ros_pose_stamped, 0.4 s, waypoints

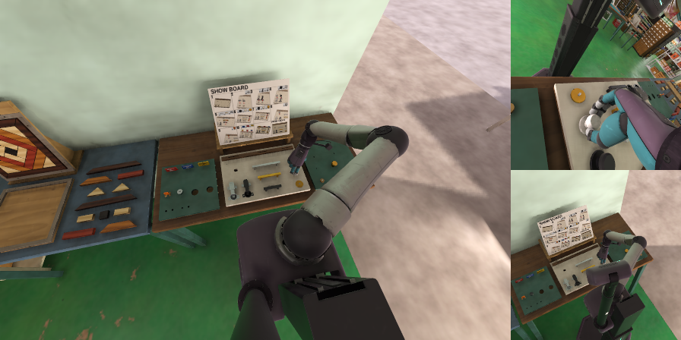R 428 -173 930, 0 -1 -100, -70 72 0, 26, tips 15 25 124, 24 65 125, 6 67 125, -10 40 60, -21 39 54. Base. Head -12 60. Camera 8 138 1751, 49 -10 -87, -20 -98 0
pose: {position: {x: 0.4280, y: -0.1732, z: 0.9304}, orientation: {x: 0.376, y: -0.927, z: 0.003, w: 0.001}}
gripper: {position: 0.0256}
thumb: {thumb_x: 0.0148, thumb_y: 0.0250, thumb_z: 0.1242}
index: {index_x: 0.0237, index_y: 0.0646, index_z: 0.1254}
middle: {middle_x: 0.0062, middle_y: 0.0666, middle_z: 0.1254}
ring: {ring_x: -0.0100, ring_y: 0.0404, ring_z: 0.0598}
little: {little_x: -0.0212, little_y: 0.0393, little_z: 0.0539}
base: {forward: 0.0000, left: 0.0000, turn_left: 0.000}
head: {pan: -0.201, tilt: 1.049}

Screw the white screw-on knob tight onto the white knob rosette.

pose: {position: {x: 0.4293, y: -0.1708, z: 0.9306}, orientation: {x: -0.120, y: -0.993, z: -0.002, w: 0.001}}
gripper: {position: 0.0109}
thumb: {thumb_x: 0.0157, thumb_y: 0.0336, thumb_z: 0.1224}
index: {index_x: 0.0233, index_y: 0.0609, index_z: 0.1241}
middle: {middle_x: 0.0058, middle_y: 0.0622, middle_z: 0.1243}
ring: {ring_x: -0.0101, ring_y: 0.0418, ring_z: 0.0573}
little: {little_x: -0.0213, little_y: 0.0406, little_z: 0.0521}
base: {forward: 0.0000, left: 0.0001, turn_left: 0.000}
